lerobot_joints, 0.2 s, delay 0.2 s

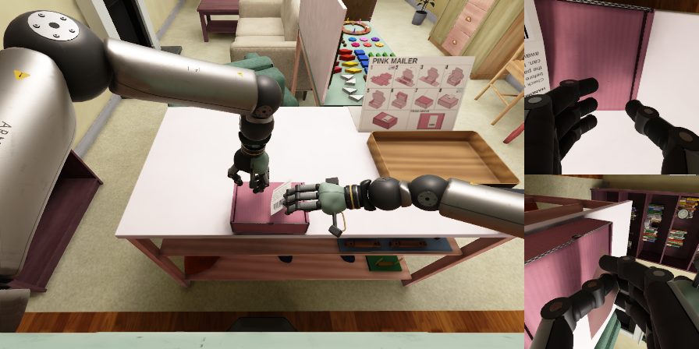R joints 61 67 -91 119 -18 17 43, 448 -76 953, 14 89 -43, -11 44 89, 0, tips 0 -6 144, 23 -3 144, 0 8 147, -23 4 147. L joints 104 6 -117 90 -72 11 81, 531 40 937, 4 13 -99, 1 99 13, 29, tips 0 24 145, 23 -23 146, 0 -23 147, -23 -23 146. Torso joints 766. Base. Head 0 52. Camera 130 -2 1486, 62 0 -79, 0 -100 0
{"right_j1.pos": 60.7, "right_j2.pos": 66.7, "right_j3.pos": -91.1, "right_j4.pos": 118.6, "right_j5.pos": -17.7, "right_j6.pos": 16.6, "right_j7.pos": 42.9, "right_grip.pos": 0, "right_thumb_x.pos": 0.0, "right_thumb_y.pos": -5.5, "right_thumb_z.pos": 143.7, "right_index_x.pos": 23.0, "right_index_y.pos": -3.1, "right_index_z.pos": 143.6, "right_middle_x.pos": 0.0, "right_middle_y.pos": 7.5, "right_middle_z.pos": 146.7, "right_ring_x.pos": -23.0, "right_ring_y.pos": 3.7, "right_ring_z.pos": 146.6, "left_j1.pos": 104.3, "left_j2.pos": 6.1, "left_j3.pos": -117.1, "left_j4.pos": 89.5, "left_j5.pos": -71.6, "left_j6.pos": 11.2, "left_j7.pos": 81.2, "left_grip.pos": 23, "left_thumb_x.pos": 0.0, "left_thumb_y.pos": 24.3, "left_thumb_z.pos": 144.8, "left_index_x.pos": 23.0, "left_index_y.pos": -22.7, "left_index_z.pos": 146.1, "left_middle_x.pos": 0.0, "left_middle_y.pos": -22.8, "left_middle_z.pos": 146.5, "left_ring_x.pos": -23.0, "left_ring_y.pos": -22.7, "left_ring_z.pos": 146.2, "t1.pos": 766.1, "forward.pos": 0.0, "left.pos": 0.0, "turn_left.pos": 0.0, "pan.pos": 0.0, "tilt.pos": 51.7}

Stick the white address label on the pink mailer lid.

{"right_j1.pos": 52.6, "right_j2.pos": 65.1, "right_j3.pos": -94.0, "right_j4.pos": 112.8, "right_j5.pos": -0.6, "right_j6.pos": 25.9, "right_j7.pos": 36.4, "right_grip.pos": 0, "right_thumb_x.pos": 0.0, "right_thumb_y.pos": -0.9, "right_thumb_z.pos": 142.2, "right_index_x.pos": 23.0, "right_index_y.pos": -2.6, "right_index_z.pos": 143.7, "right_middle_x.pos": 0.0, "right_middle_y.pos": -6.5, "right_middle_z.pos": 139.7, "right_ring_x.pos": -23.0, "right_ring_y.pos": 2.4, "right_ring_z.pos": 145.9, "left_j1.pos": 104.4, "left_j2.pos": 6.1, "left_j3.pos": -117.1, "left_j4.pos": 89.6, "left_j5.pos": -71.6, "left_j6.pos": 11.2, "left_j7.pos": 81.2, "left_grip.pos": 24, "left_thumb_x.pos": 0.0, "left_thumb_y.pos": 25.0, "left_thumb_z.pos": 145.0, "left_index_x.pos": 23.0, "left_index_y.pos": -23.0, "left_index_z.pos": 146.2, "left_middle_x.pos": 0.0, "left_middle_y.pos": -22.9, "left_middle_z.pos": 145.9, "left_ring_x.pos": -23.0, "left_ring_y.pos": -23.0, "left_ring_z.pos": 146.3, "t1.pos": 765.3, "forward.pos": 0.0, "left.pos": -0.1, "turn_left.pos": 0.0, "pan.pos": -0.1, "tilt.pos": 51.7}
